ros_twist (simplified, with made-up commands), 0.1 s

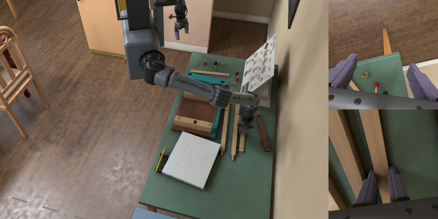R 550 -338 13, 0 1 -100, 92 -40 0, 23. L 338 499 171, 8 -5 -100, 78 62 3, 94. Base. Camera -65 -1324 1464, 9 65 -75, 99 -16 -2

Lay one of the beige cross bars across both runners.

right_twist: {linear: {x: -0.001, y: 0.010, z: 0.059}, angular: {x: 0.00, y: 0.00, z: 0.00}}
right_gripper: {position: 0.000}
left_twist: {linear: {x: 0.000, y: 0.000, z: 0.000}, angular: {x: 0.00, y: 0.00, z: 0.00}}
left_gripper: {position: 0.094}
cmd_vel: {linear: {x: 0.000, y: 0.000}, angular: {z: 0.00}}
